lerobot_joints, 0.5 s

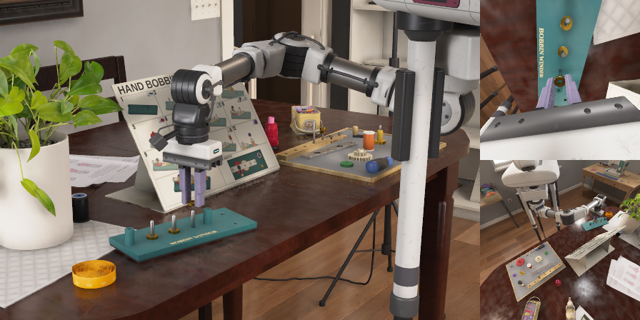R joints -38 105 -93 92 -76 87 3, 293 543 78, 2 1 -100, 81 59 2, 21. Torso joints 659. Base. Camera -1139 999 583, 90 -35 -27, -37 -93 -1
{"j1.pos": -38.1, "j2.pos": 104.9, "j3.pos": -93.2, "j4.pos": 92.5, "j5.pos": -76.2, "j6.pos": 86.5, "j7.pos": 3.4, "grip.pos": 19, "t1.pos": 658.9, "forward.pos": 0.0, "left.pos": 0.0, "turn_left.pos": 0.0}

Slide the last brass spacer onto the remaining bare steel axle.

{"j1.pos": -38.1, "j2.pos": 104.0, "j3.pos": -94.2, "j4.pos": 92.9, "j5.pos": -77.3, "j6.pos": 85.5, "j7.pos": 3.7, "grip.pos": 0, "t1.pos": 658.9, "forward.pos": -0.3, "left.pos": 0.1, "turn_left.pos": 0.0}
